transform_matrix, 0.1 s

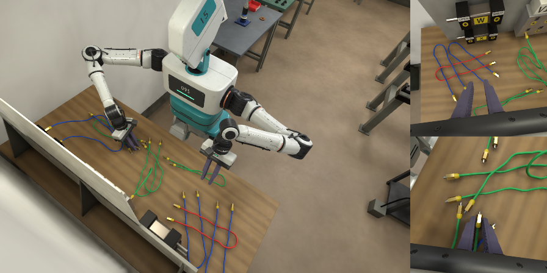R 381 -158 16, -6 27 -96, 97 23 1, 18. L 400 302 240, 36 0 -93, 0 -100 0, 26. Base. Camera 767 444 1095, -51 -26 -82, -56 83 9
right matrix: -0.227 0.972 -0.059 0.381 0.933 0.234 0.274 -0.158 0.280 0.007 -0.960 0.016; gripper: 0.018
left matrix: 0.934 0.003 0.357 0.400 0.002 -1.000 0.005 0.302 0.357 -0.004 -0.934 0.240; gripper: 0.026
base: 0.000 0.000 0.000

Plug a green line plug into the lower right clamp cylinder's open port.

right matrix: -0.227 0.972 -0.058 0.381 0.933 0.234 0.275 -0.158 0.281 0.008 -0.960 0.016; gripper: 0.000
